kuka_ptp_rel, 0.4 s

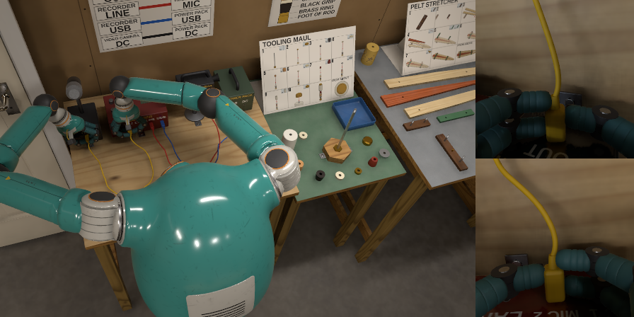R joints 98 8 -71 53 83 -88 -24, 503 113 33, -2 0 -100, 1 100 0, 9, tips 0 -15 129, 12 9 130, -12 13 130. L joints 68 71 -56 92 103 -72 -64, 505 254 34, 1 -39 -92, 9 92 -38, 9, tips 0 15 129, 12 -10 130, -12 -12 131. Torso joints 463. Base. Camera -507 159 1300, 52 -25 -82, -32 -94 8

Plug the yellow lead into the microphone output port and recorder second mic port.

R: PTP_REL {A1 0.00, A2 -0.21, A3 -0.03, A4 -0.48, A5 -0.03, A6 0.10, A7 -0.27}
R: GRIP(13.1)
R: SET_thumb({thumb_x 0.0, thumb_y -6.6, thumb_z 2.5})
R: SET_index({index_x 0.0, index_y 11.5, index_z 2.5})
R: SET_middle({middle_x 0.0, middle_y 6.9, middle_z 1.7})
L: PTP_REL {A1 -0.06, A2 0.14, A3 0.03, A4 0.32, A5 -0.13, A6 0.19, A7 0.12}
L: GRIP(0.0)
L: SET_thumb({thumb_x 0.0, thumb_y -1.0, thumb_z -0.1})
SET_base({forward -0.4, left 0.0, turn_left 0.02})
